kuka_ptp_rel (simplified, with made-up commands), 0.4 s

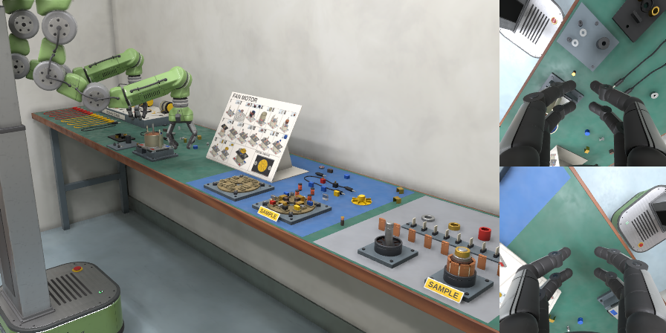R joints 24 -19 66 58 130 135 -36, 444 -359 108, -1 0 -100, -78 62 1, 34, tips 19 -25 147, 18 25 147, -18 25 147, -18 -25 147. L joints -18 -18 78 46 50 -134 -74, 479 65 147, 1 -1 -100, 79 62 0, 20, tips 19 18 146, 18 -18 147, -18 -18 146, -18 18 147. Torso joints 752. Base. Camera -586 -2053 641, 60 74 -30, 78 -63 -2

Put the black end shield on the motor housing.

R: GRIP(34.0)
L: PTP_REL {A1 13.32, A2 -3.65, A3 -1.27, A4 1.18, A5 -4.05, A6 6.06, A7 7.53}
L: GRIP(19.9)
